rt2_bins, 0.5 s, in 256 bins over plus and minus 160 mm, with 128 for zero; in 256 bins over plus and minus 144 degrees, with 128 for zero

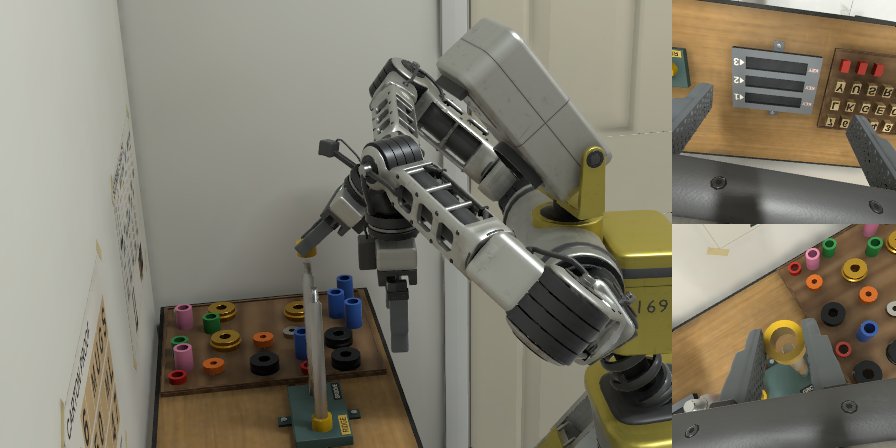R 425 -97 291, 70 -16 -70, -23 -97 0, 30. L 305 245 322, 0 0 -100, 0 100 0, 110. Base. Camera 363 1465 945, 1 -93 -37, -100 1 -5

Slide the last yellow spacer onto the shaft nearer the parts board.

0 128 128 76 128 128 128 207 128 128 128 128 128 128 0 128 128 128
